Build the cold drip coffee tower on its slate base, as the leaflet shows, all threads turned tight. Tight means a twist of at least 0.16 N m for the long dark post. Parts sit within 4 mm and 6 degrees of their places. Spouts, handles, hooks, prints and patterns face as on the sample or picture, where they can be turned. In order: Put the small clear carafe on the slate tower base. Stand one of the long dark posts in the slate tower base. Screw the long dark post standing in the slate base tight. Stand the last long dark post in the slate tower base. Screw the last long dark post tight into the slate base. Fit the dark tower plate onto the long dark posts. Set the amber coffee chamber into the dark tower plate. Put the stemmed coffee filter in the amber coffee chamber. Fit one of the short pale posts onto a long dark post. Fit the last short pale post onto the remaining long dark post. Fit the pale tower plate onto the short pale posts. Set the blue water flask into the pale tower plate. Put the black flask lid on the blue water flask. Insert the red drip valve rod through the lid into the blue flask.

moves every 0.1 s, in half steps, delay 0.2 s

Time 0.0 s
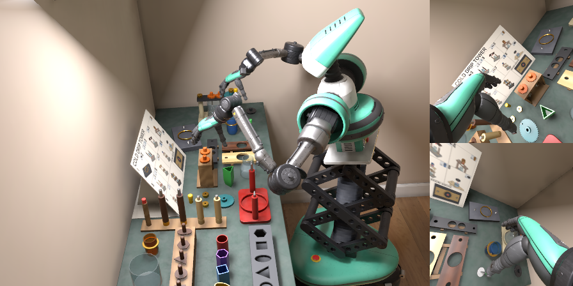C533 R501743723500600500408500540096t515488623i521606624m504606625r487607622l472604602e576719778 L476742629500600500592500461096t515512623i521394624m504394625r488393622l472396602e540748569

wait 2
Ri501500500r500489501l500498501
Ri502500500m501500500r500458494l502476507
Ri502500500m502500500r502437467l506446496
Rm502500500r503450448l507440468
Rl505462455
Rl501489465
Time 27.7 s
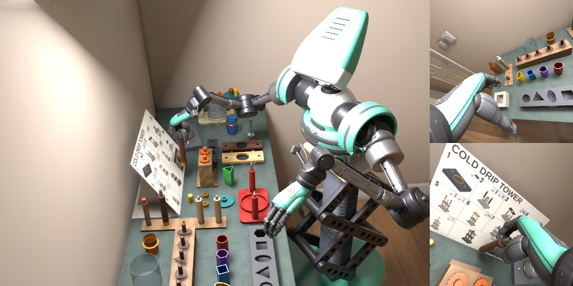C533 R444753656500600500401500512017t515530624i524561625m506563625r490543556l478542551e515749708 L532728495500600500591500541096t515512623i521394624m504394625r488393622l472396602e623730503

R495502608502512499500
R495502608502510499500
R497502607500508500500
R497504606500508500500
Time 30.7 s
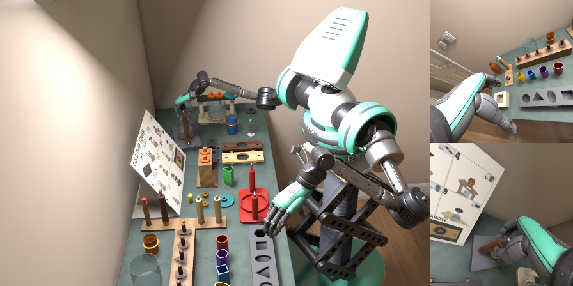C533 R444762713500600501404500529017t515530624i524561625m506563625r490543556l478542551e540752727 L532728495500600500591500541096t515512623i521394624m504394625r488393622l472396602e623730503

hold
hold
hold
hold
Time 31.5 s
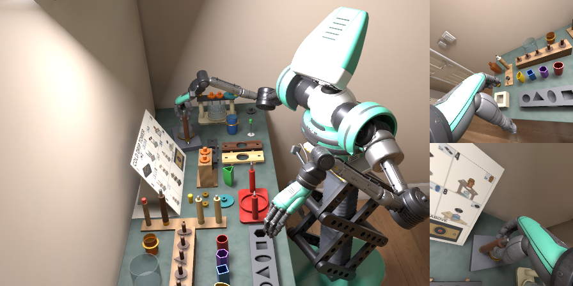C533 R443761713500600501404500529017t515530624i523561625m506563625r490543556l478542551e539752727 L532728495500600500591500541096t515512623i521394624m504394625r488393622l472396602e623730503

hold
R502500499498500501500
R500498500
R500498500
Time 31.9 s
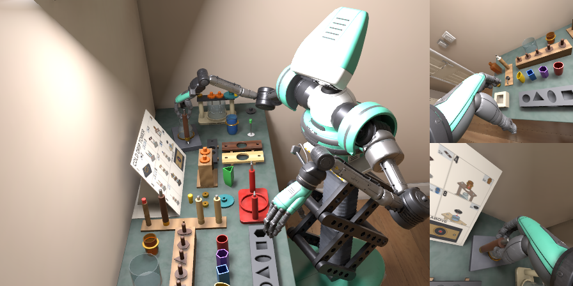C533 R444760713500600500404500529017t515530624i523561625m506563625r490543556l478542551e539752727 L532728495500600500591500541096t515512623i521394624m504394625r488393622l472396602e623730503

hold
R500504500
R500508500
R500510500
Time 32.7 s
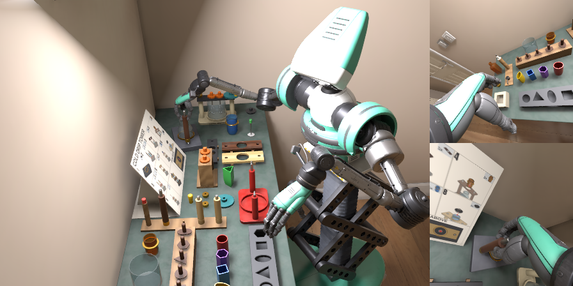C533 R444762713500600499404500529017t515530624i523561625m506563625r490543556l478542551e540753727 L532728495500600500591500541096t515512623i521394624m504394625r488393622l472396602e623730503

R500510500
R500510500
R502510499
R501498498
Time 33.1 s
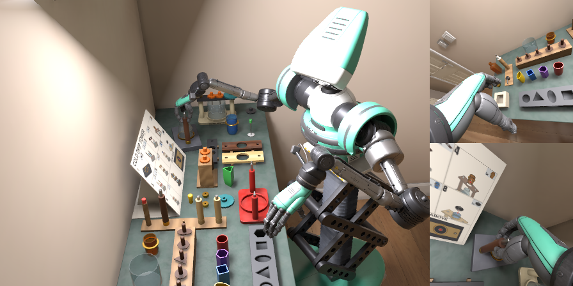C533 R444765714500600499404501529017t515530624i523560625m506563625r490543556l478542551e541754726 L532728495500600500591500541096t515512623i521394624m504394625r488393622l472396602e622730503

hold
R499498498
hold
hold
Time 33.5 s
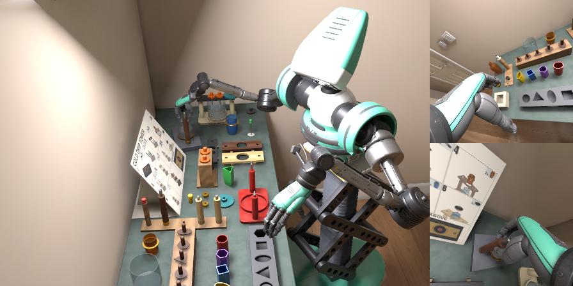C533 R444765714501600499404501529017t515530624i523561625m506564625r490543556l478542551e541753726 L532728495500600500591500541096t515512623i521394624m504394625r488393622l472396602e622730503

hold
Rt501508498i499497499m500495498
Rt500501500i500501500m500499500
Rt500499500m500501500
Rt500499500i500501500m500502500
Rt500498500i500502500m500502500
Rt500497500i500503500m500502500
R501500502t500496500i500506500m500504500r500499504l501498502
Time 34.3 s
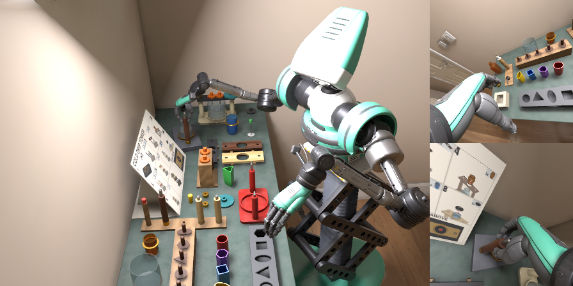C533 R444764713501600499404501529022t514528625i523563625m506566626r490543556l478542551e541753726 L532728495500600500591500541096t515512623i521394624m504394625r488393622l472396602e623730503

Rt501497500m500503499l500499503
Rr500498507l501498505
Rl500499504
Ri501501500r500501503
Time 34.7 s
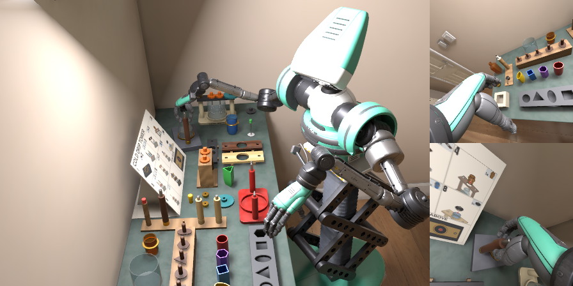C533 R444764714501600499404501529030t515524625i523568625m506570625r490541560l478540554e541753726 L532728495500600500591500541096t515512623i521394624m504394625r488393622l472396602e623730503

R503500503502500501500r500500502l500500502
R505500503502480501500r500500502
R504500501500444500500l500500502
R501498502500418500500r500499501
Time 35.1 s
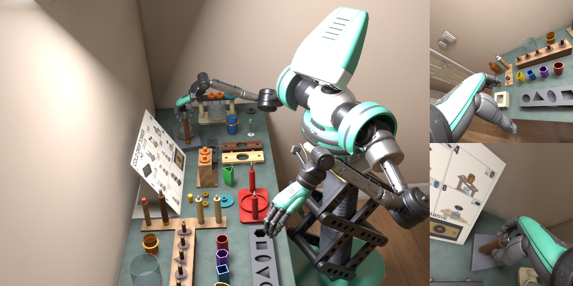C533 R444765714500600500403500523030t515524625i524569625m506570625r490541564l478540558e542754726 L532728495500600500591500541096t515512623i521394624m504394625r488393622l472396602e623730503

R501498502500410500500r500499501l501500501
R501500502498410501500
R499498502498410501500l501499501
R498498501500410500500
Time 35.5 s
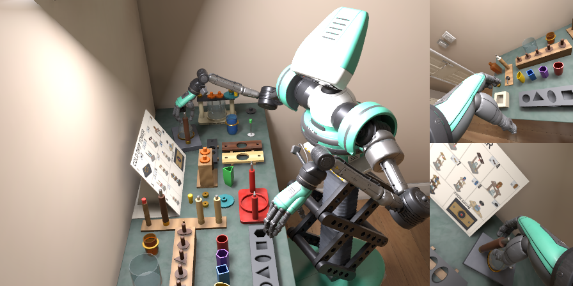C533 R444765714500600500408500461030t515524625i524569625m506570625r490540566l479540559e542750729 L532728495500600500591500541096t515512623i521394624m504394625r488393622l472396602e623730503

R500498500500410500500
R500500500500410500500
R500500500498410501500
R501498502498430501500
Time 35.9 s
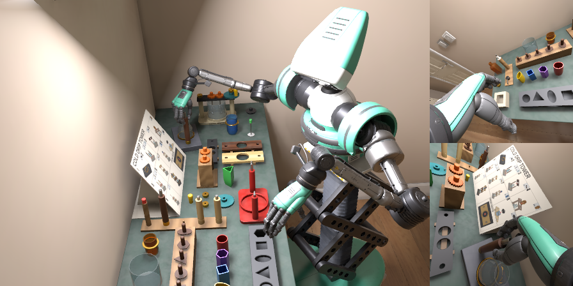C533 R444765714500600500452501412030t515524625i524569625m506570625r490540566l479539560e531740730 L532728495500600500591500541096t515512623i521394624m504394625r488393622l472396602e623730503

R501498504500466500500
hold
hold
R500498500
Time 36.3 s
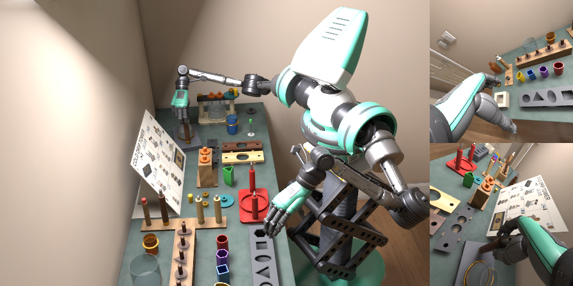C533 R444765714500600500482500402030t515524625i524569625m506570625r490540566l479539560e525734728 L532728495500600500591500541096t515512623i521394624m504394625r488393622l472396602e622730503

R499498502t500505500i500495500m500496500
R497498505
Rt500505500i500495500m500496500
R501500504498502501500t500505500i500496500m500496500
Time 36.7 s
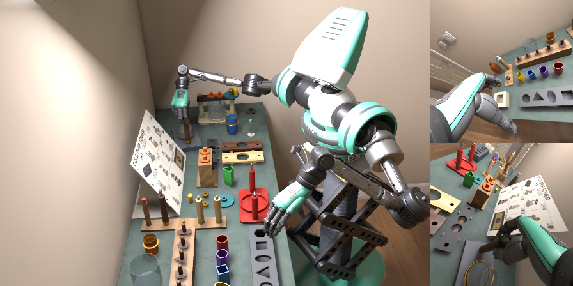C533 R444764715500600500482500402024t515528625i524566625m506567625r490540566l479539560e524734728 L532728495500600500591500541096t515512623i521394624m504394625r488393622l472396602e623730503

R501500502500506500500t500501500i499499500m501500500
R501500502500508500500t500504499i499497499m500498499l500500499
R500502500500528500500t501510497i499494498m500495498r500500497l500500498
R501502498500560500500t501516495i499490497m499492497l501500497e550540514
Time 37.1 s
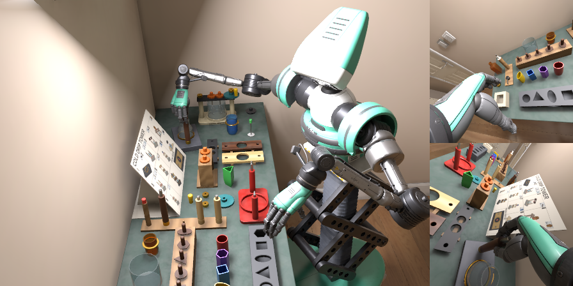C533 R444764715500600500479500402021t515530625i524565626m507566625r490540566l479539560e525734728 L532728495500600500591500541096t515512623i521394624m504394625r488393622l472396602e623730503

R502500499501584502500t502515495r500500497
R502500499501596502500t502516495m500492498r500500497l501500497
R501500498500600500500r500500497
R499500498500600500500i498491497m500492497r500500497l500500498
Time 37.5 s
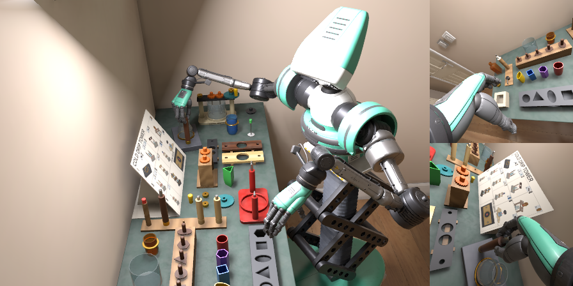C533 R444764715499600500430500429017t514532624i525564625m506565625r491540562l480539556e537744731 L532728495500600500591500541096t515512623i521394624m504394625r488393622l472396602e623729503

R499500498500600500500t503515495r500500497l500500498
R499500498500602500500
R499500498500602500500i498491498r499501498l500501498e495512489
R499500498500600500500
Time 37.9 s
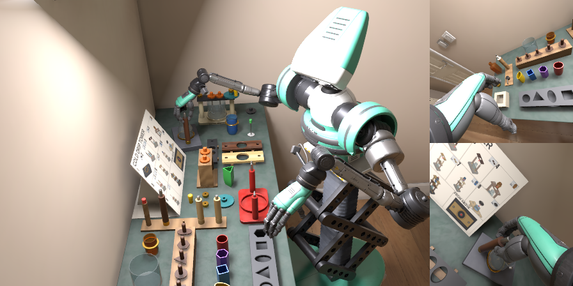C533 R444764715500600500400500495017t515532624i525563625m506564625r491540559l479539554e544750730 L532728495500600500591500541096t515512623i521394624m504394625r488393622l472396602e623729503

R498500499502600499500
R498500499502602499500r500501499l500501499
R498498499502588499500t502510497i499495498m500496498
R498498501500554500500t500502500i500499500m500499500r500500501l500499500
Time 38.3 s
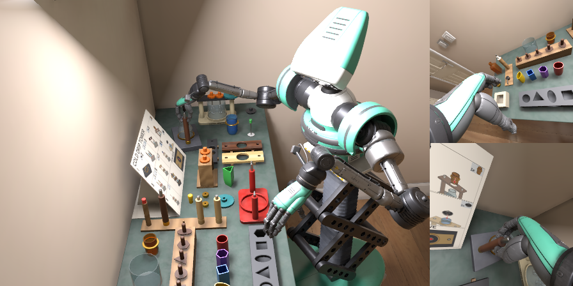C533 R444765714500600500423500564017t515532624i525563626m506564625r490540557l479540552e537750727 L532728495500600500591500541096t515512623i521394624m504394625r488393622l472396602e623729503

R500498500500508500500t500499500i500501500m500501500r500499501l500499501
R501500502499452498500t501499500i500502500m500501500
R502500501499412498500t501499500i500503500m500502500
R503500503500398500500t500498500i500503500m500502500
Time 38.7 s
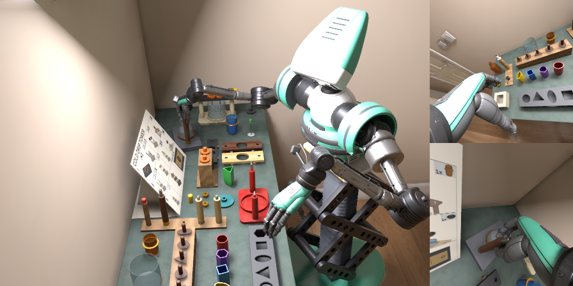C533 R444765714500600500435500576020t514530624i525564626m506566625r490540558l478540553e533749725 L532728495500600500591500541096t515512623i521394624m504394625r488393622l472396602e623729503

R503500503500394500500t500497500i500503500m500503500
R501500502498394501500t500497500i500503500
R499500502498394501500t500497500m500501500r500500503l501499502
R499500504498394501500i499501500r500500504l501498503
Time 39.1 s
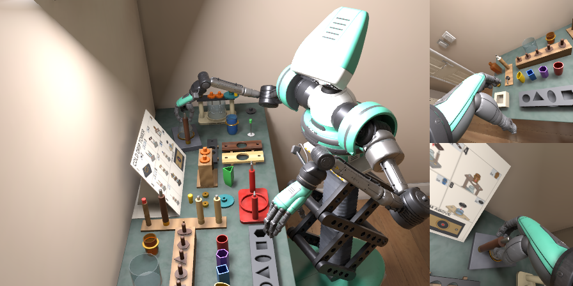C533 R444765714500600501401500510026t514527624i525568626m506569625r490540558l478540553e543751729 L532728495500600500591500541096t515512623i521394624m504394625r488393622l472396602e623730503

R501498504498394501500r500499503l501500505
R499498504498394499500t501499500r500500502
R499498502498400499500t501505500i500494500m500496500r500501504l500501504
R499498502498410501500m500495500l500500502
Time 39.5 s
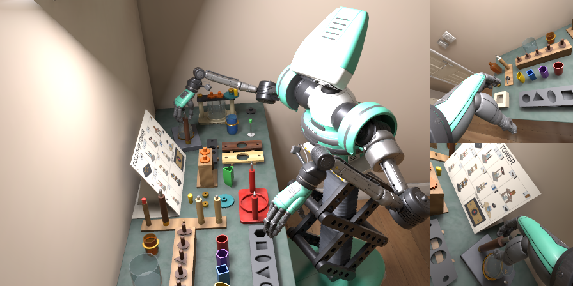C533 R444765715500600500429500430029t515525624i524569626m506569625r490539562l479539557e538743732 L532728495500600500591500541096t515512623i521394624m504394625r488393622l472396602e623730503

R499500502500418500500i500494500m500495500
R499498504500442500500i500498500m500498500
Rt500505499i499496499m500498499l500500499
R502498501500500500500t501511496i498492497m500495497r500500497l500500497
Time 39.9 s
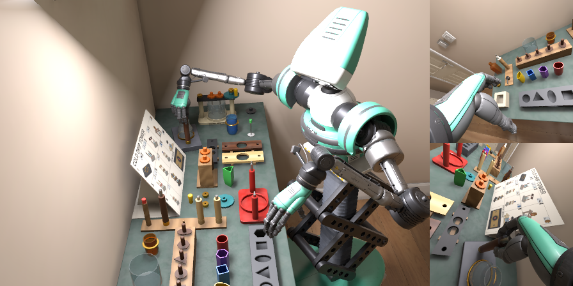C533 R444765715500600500476500403021t515529624i524565626m506565626r490540566l479539560e528734731 L532728495500600500591500541096t515512623i521394624m504394625r488393622l472396602e623730503

R502498501500510500500t501515495i498489497m500493497l501500497
R502500501500528500500m500493497r500500497
R502500499500554500500i499488497m500491497r500500497l501501498e547532517
R502498499501574502500l501501498
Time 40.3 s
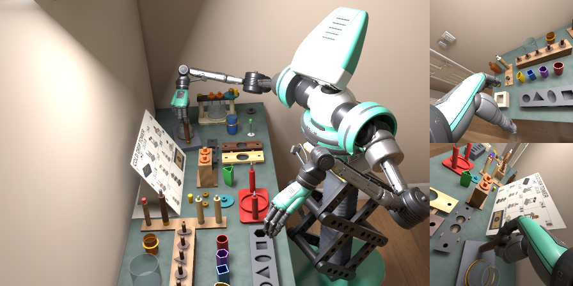C533 R444765715500600500472500404017t515532623i524565626m506565625r490540563l479539557e528733731 L532728495500600500591500541096t515512623i521394624m504394625r488393622l472396602e623729503

R502498499501588502500t503514496i498490497r500500497l500500498
R502498499500596500500r500500497l500500498
R501498498500600500500
R501498498502602499500t504515496r499501498l500501498
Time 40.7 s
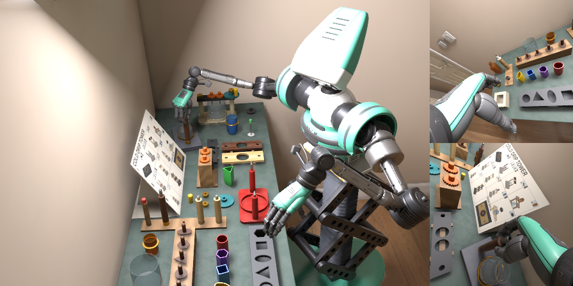C533 R444765715500600500421500438017t514532624i524564626m506564625r491540559l479540554e540743733 L532728495500600500591500541096t515512623i521394624m504394625r488393622l472396602e622730503

R501498498501600502500e519522494
R501500498501600502500
R499498496500602500500m499493497r500501499l500501499
R499498496500602500500
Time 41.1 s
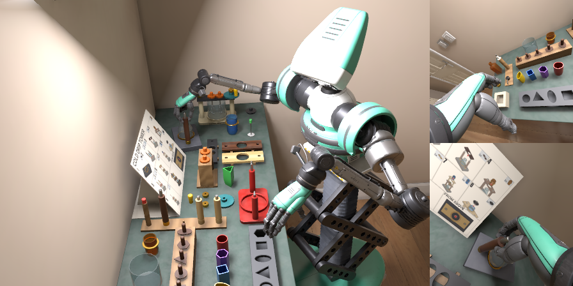C533 R444765715500600500400500499017t515532624i524564626m506564625r490541558l479541552e545747733 L532728495500600500591500541096t515512623i521394624m504394625r488393622l472396602e622730503

R499498496502600499500
R498498499502594499500t503511497i499493498m500495498r500501499
R498498501502566499500t501504499i500497499m500498499r499500500
Rt500499500i500501500m500501500r500499500
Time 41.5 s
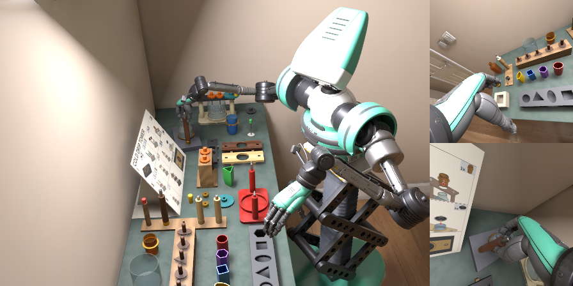C533 R444765714500600500425500567017t514532624i524564626m505564625r490542557l478541551e538746731 L532728495500600500591500541096t515512623i521394624m504394625r488393622l472396602e622730503

R500498500499468498500t501499500i500502500m500501500
R502500501499420498500t501498500i500502500m500502500
R505500503499398498500t501498500i500503500m500502500
R503500503499396498500t500496500i500504500m500504500
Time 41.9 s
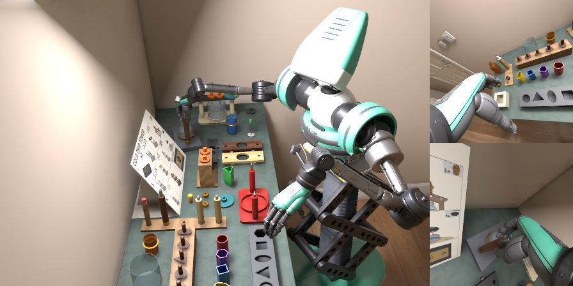C533 R444765714500600500420500560022t514529624i524566626m505566625r490541557l478541551e538745731 L532728495500600500591500541096t515512623i521394624m504394625r488393622l472396602e622730503

R501500502500396500500t500497500m500503500
R499502502498394501500m501501500r500499502l500498504
R501500504498394501500r500499506l500499503
R501500504498394501500t501499500r500500505l501498504
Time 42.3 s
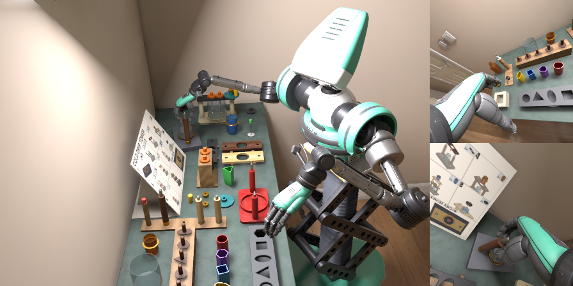C533 R444765714500600501400500497028t514526624i524569626m505570625r490541557l478541551e545747733 L532728495500600500591500541096t515512623i521394624m504394625r488393622l472396602e622730503

R499500502500394500500r500500503l501499505
R499500502499398498500t501502500i500495499m500497500r500500505l501499505
R499498502500412500500t500504500i500493499m500495500r500500504l500500503
R499498502498426501500t500504500m500495500
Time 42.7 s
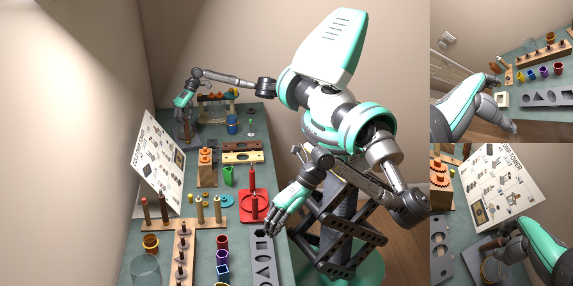C533 R444765715500600500431500427029t515525624i524569626m506569625r490540562l479539558e540741734 L532728495500600500591500541096t515512623i521394624m504394625r488393622l472396602e622730503

R501498502498434501500t500504500i499498500m500495500
R501498504500458500500t500504500i499501500m500499500
R501498504t500504499i499497499m500498499
R502500501500502500500t500508497i499493498m500495497r500500497l501500498
